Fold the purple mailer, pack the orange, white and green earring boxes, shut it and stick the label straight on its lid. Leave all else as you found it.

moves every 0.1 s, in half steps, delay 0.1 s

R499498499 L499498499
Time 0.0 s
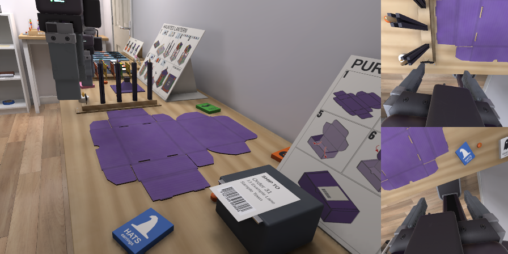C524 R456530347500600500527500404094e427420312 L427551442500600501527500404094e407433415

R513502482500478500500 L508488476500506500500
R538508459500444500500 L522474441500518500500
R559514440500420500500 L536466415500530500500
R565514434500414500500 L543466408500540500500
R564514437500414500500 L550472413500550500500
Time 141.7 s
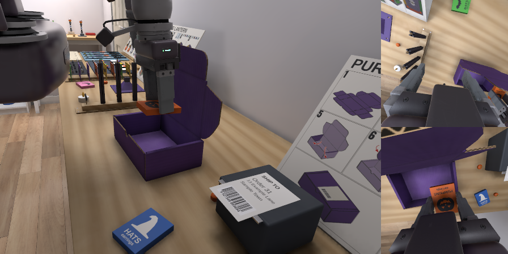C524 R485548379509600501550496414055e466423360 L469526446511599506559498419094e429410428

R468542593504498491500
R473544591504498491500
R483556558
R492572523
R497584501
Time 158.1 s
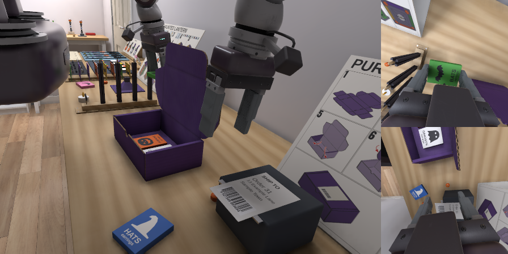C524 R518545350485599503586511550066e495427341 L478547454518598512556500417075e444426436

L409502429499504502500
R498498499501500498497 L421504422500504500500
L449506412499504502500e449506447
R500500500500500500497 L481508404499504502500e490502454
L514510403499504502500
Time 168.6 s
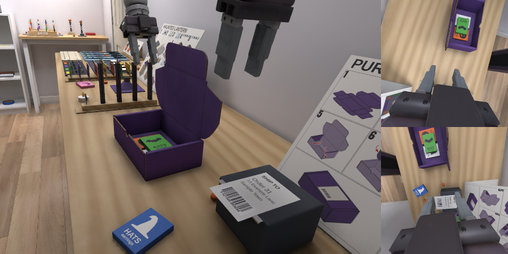C524 R519521350491598515586500550051e482410331 L470536447522590462414500449044e422432440

hold
R499506522498500499505 L538508518504500502486
R501512544 L574516531505502503500
R503516556498498499500 L574518502500502500500
R501520557496498498500 L552512458493500496500
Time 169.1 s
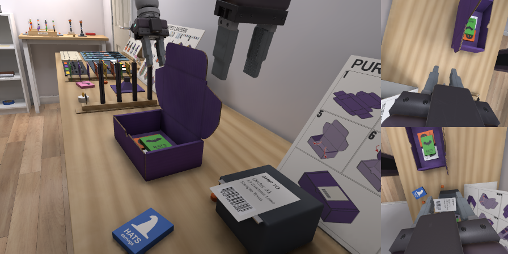C524 R519523356492599514586500550056e482411334 L479538450521591464414500450030e426437441

R484528559493500496500 L533504431490500493500
R465532565492500493494 L519498431490500493500
R454518573490500493500 L509496455
R454502577489500492492
R460500569489500494500
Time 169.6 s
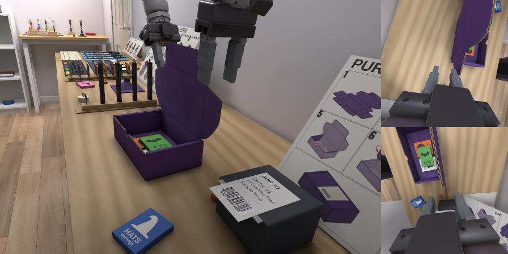C524 R512529373496600507586500551042e479416348 L487540437524588458414500450030e431440436

R467506557493500496500
R472510547495500497500
R471512546496500495500
R464514553
R461516563498500499500
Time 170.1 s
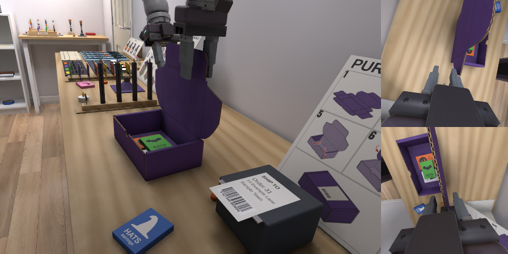C524 R504532388500600500586500551042e472418360 L487540438524587458414500450030e431441436

R466512554 L496498498
R477508538
R489502517
hold
hold
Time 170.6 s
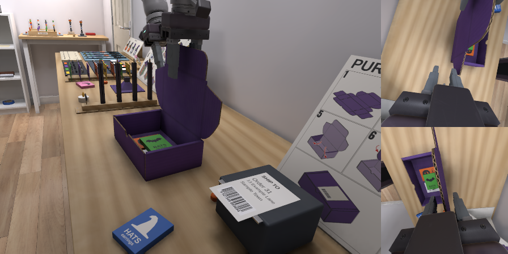C524 R498534398500600499586500551042e468422368 L487540438524587458414500450030e431440436

hold
hold
R498500499500500500460
R498500499500500500460
R498498499500500500460
hold
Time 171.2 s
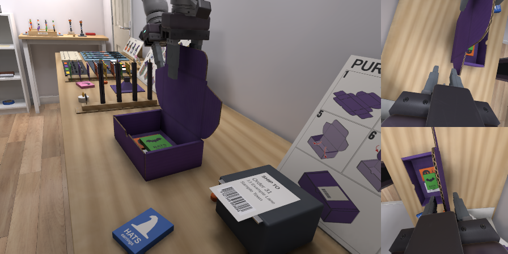C524 R498534398500600499586500551042e468422368 L487540438524587458414500450030e431440436

hold
hold
R499498497500500500479
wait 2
R497500496
R497502496
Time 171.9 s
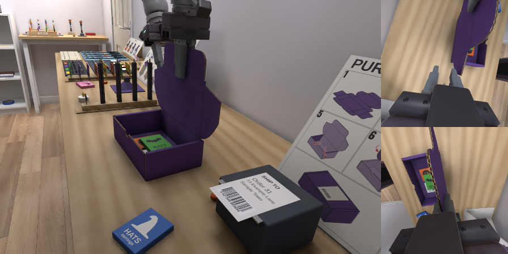C524 R498534398500600499586500551006e468422368 L487540438524587458414500450030e431440436

hold
R498502499
hold
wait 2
L479498489495500497500
L461498479491500495510
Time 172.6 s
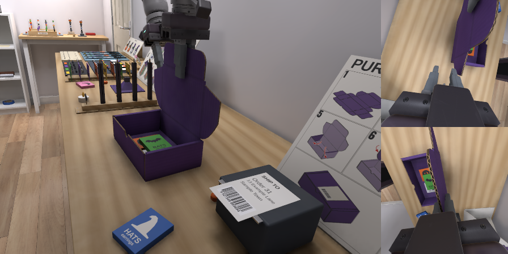C524 R498534398500600499586500551006e468422368 L487540438524587458414500450030e431440436

L463496475493498496500
L477496476496500498520
L489498474
L496500470499500502506
L502500467499500502500
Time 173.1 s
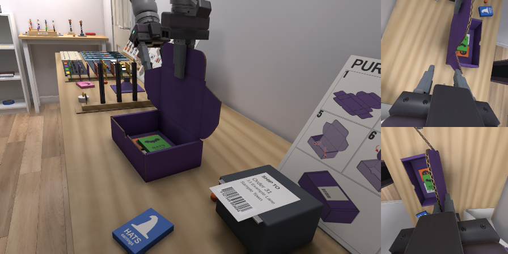C524 R497534398500600499586501552007e468422368 L480540432527585454414501450050e428437435

L505498466500500500500
L508498468
Re503504499 L509498471e514496487
L509498471
L512498470500500500487
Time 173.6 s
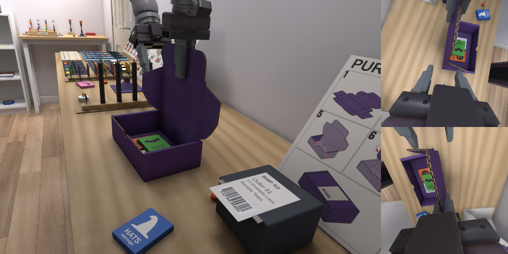C524 R498534398500600499586500551006e468422368 L482540425527585454414500450055e430436431

L513498468
L514498471500500500470
L509498480
L506498489499498497479
L504498497
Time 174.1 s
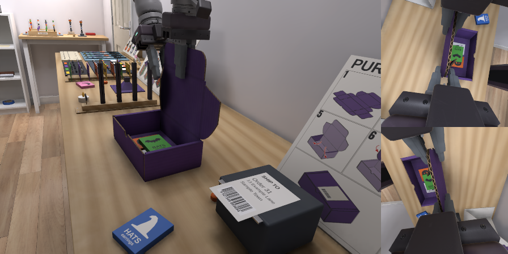C524 R498534398500600500586500550006e468422368 L485540418526585454413500450021e432435427

L503498499500500500500
hold
hold
hold
L498498499500500500518
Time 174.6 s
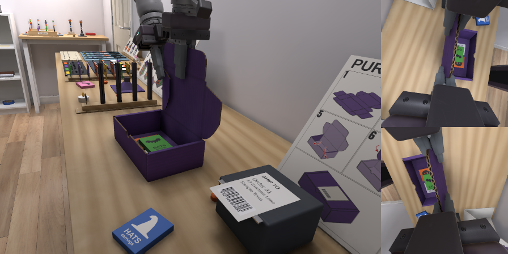C524 R498534398500600500586500551006e468422368 L486540418526585454414500450006e432436427

L497498501500500500540
L495498504
R498502499500500500534 L492498507501500498514
R496500498 L487498516
L483498527
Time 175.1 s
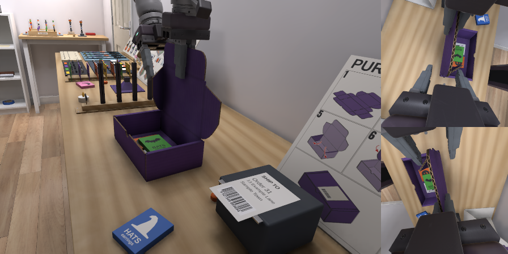C524 R498534398500600500586500551006e468422368 L485540419526585454414500450060e432436427

R498498499 L477500538
R502498492500500500538 L474496543502500501496
R519494460 L482478533512500507500
R536490429 L490458518523500512500
R539490423506500501500 L499446506530500516500
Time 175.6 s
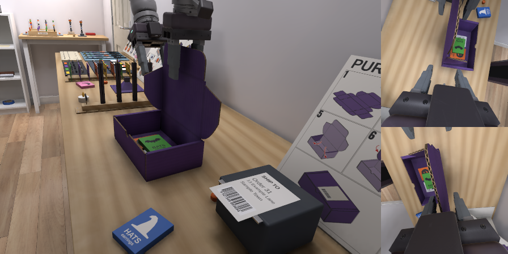C524 R499534396500600499586500551044e469421366 L480538428525587457414500450056e429433432

R533492436511500506500 L503448499530500516494
R529494447512500507500 L511464488526500514500
R526494453512500507500 L517484473523500512500
R525496454514500508500 L520496463521500511500
R526496453516500509500 L519498460519500510492
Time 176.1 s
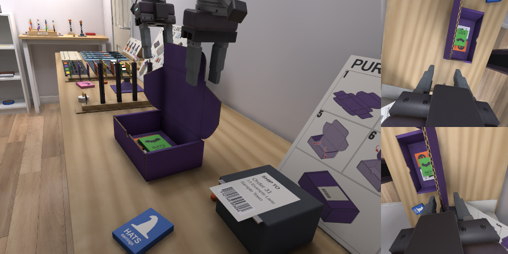C524 R509532379495600508586500551044e477418354 L482529427513597478414500449050e431422422

R524498452518500510500 L521500457519500510500
R524500452516500509496 L522506455519500510500
R526504453512500507500 L522510455519500510500
R528508453511500506500 L523512453518500510500
R527510455509500505500 L528514445
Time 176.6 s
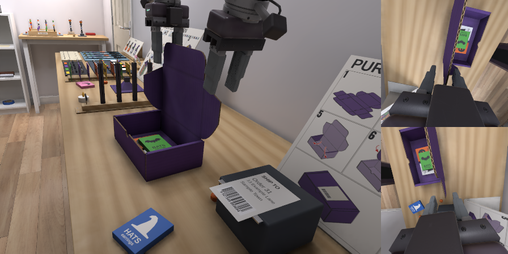C524 R515532368488597521586500551040e485421341 L487530417504600494414500449042e437424410

R529512459507500504490 L533518436504500502497
R537516477505500503500 L528514445
R543524496504500502500 L518508462
R547528510504500502500 L507502483
R542528516506502501500 L499500497498500499461
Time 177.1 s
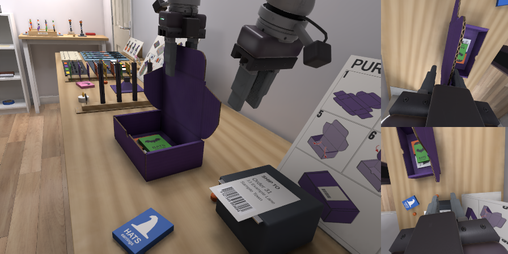C524 R525536359483595527586500551030e492430334 L495533403499600501414500449039e443432400

R515530531512502504500
R483530548517500507500 L496498500
R461522556518500510500 L496500500
R455512553516500509500
R470504534511500506500 L497502501
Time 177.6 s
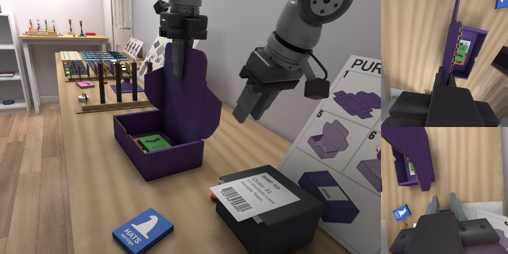C524 R528545368477590537586500551030e495442335 L496534402500600500414500449006e443432400

R486500513
hold
hold
hold
hold
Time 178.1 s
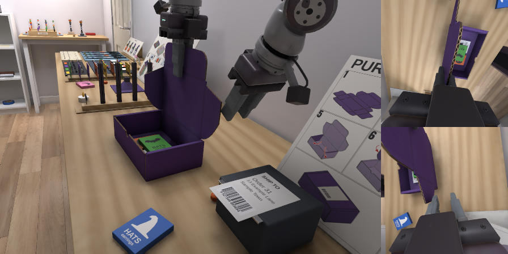C524 R524546372475587541586500551030e494443337 L496534402500600500414500449006e443432400

hold
R498498504
hold
R496498503
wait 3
R479496489506502501500
R461496479510502503510
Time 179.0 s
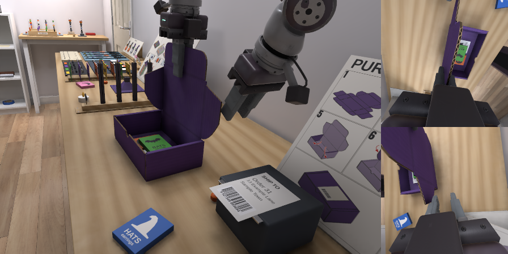C524 R524546373475587541586500551030e494443337 L496534402500600500414500449006e443432400

R461498483507500504500
R468498496503500504510
R469498506
R470498513500498500505
R473498520
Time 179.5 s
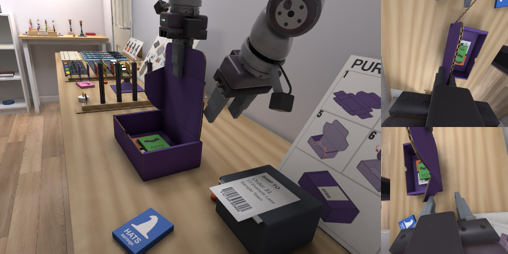C524 R517546370474585546587500550050e494439334 L496534402500600500413499450006e443432400

R474498522
R476500523
R478500524
R481498526
R480498528500502500487
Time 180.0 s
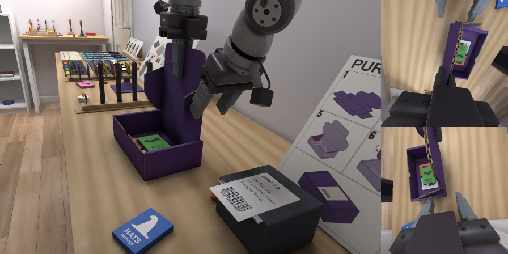C524 R511546374473585546586500551055e492437338 L496534402500600500414500450006e443432400

R479498525
R484498521500500500467
R490498515
R494498511500500500490
R499498506500502500480
